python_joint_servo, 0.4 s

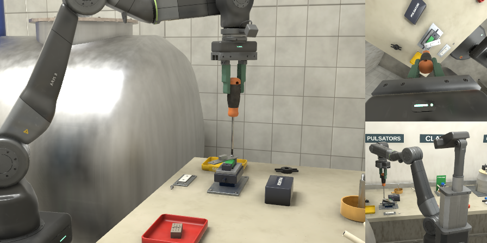R joints -29 35 48 0 97 -97, 590 213 251, 0 -1 -100, -81 -59 0, 31. Torso joints 318. Camera 661 -903 367, -18 97 -18, 98 18 0
arm.servo_j([-0.499, 0.603, 0.846, -0.008, 1.692, -1.698])
arm.gripper.move(0.031)
torso.move(0.318)

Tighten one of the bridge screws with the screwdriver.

arm.servo_j([-0.498, 0.592, 0.863, -0.004, 1.675, -2.625])
arm.gripper.move(0.015)
